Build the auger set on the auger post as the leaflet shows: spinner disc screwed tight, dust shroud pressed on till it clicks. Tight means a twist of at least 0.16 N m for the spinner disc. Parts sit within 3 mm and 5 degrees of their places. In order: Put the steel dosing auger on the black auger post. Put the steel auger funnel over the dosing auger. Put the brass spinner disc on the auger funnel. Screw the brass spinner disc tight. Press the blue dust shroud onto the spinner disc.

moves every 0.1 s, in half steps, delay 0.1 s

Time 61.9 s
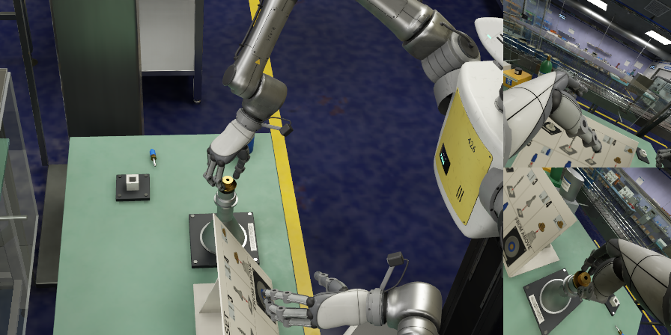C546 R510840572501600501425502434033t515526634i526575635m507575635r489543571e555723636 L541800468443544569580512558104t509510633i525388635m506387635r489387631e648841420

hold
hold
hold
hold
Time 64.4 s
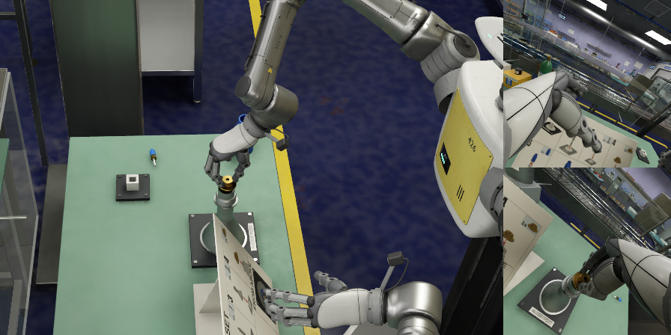C546 R509840573501600499400501497017t516533634i526565636m507566635r489544565e549734637 L541800468443544569580512558104t509510633i525388635m506387635r489387631e648841420

R504500499502608500500t501519494r500501497
R504500501502608500500t501519494e472526411
R504500503502608500500t501519494r500501498
R504500503502608498500t501519494
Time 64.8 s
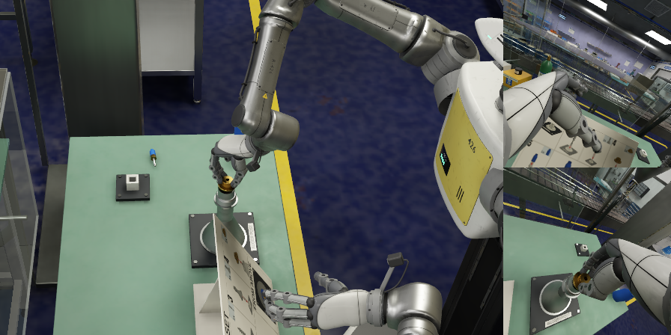C546 R509840572500600499422500563017t516533634i526565635m507566635r489545562e545737623 L541800468443544569580512558104t509510633i525388635m506387635r489387631e648840420

R502500502500608498500t501519494r500502499
R502500502500608500500t501519494e484546457
R504500501500608500500t501519494
R504500501500608498500t501519494
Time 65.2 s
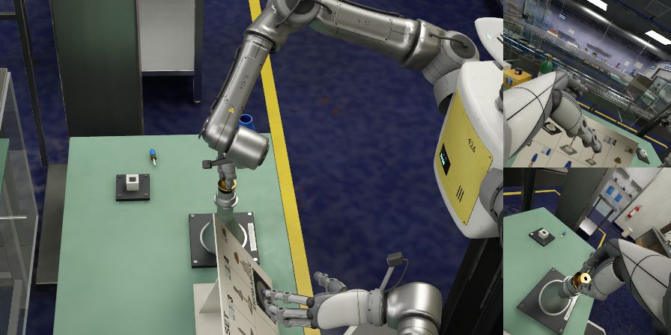C546 R509840572499600500502500600017t516533634i526565635m507566635r489547560e540748612 L541800468443544569580512558104t509510633i525388635m506387635r489387631e648841420

R502500502500608498500t501519494
R502500502500608500500t501519494
R502500502498608500500t501519494
R503500505498606500500t501519494
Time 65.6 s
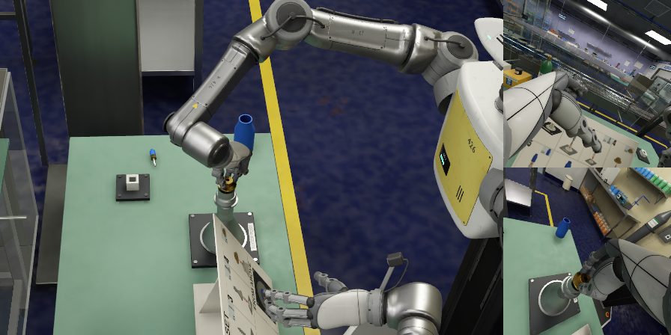C546 R509840572500600501574500567017t516533634i526565635m507566635r489547560e538759615 L541800468443544569580512558104t509510633i525388635m506387635r489387631e648840420

R501500504498606500500t501519494e499530548
R502500502498608500500t501519494
R502500502498610500500t501519494
R501500504498608500500t501519494
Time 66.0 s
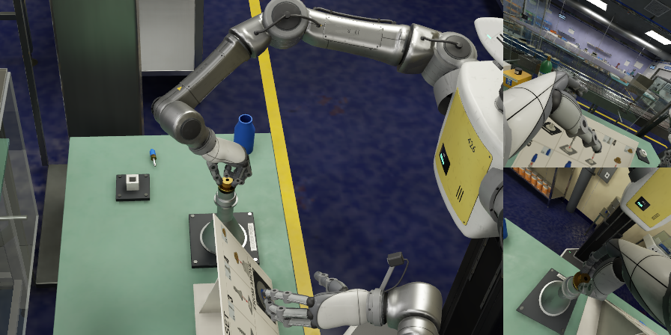C546 R509841572500600501600500493017t516533634i526565635m507566635r489547560e539763629 L541800468443544569580512558104t509510633i525388635m506387635r489387631e648840420

R501500504498608502500t501519494
R502500502498608502500t501519494e533486596
R504500503496608501500t501519494
R504500503496608501500t501519494
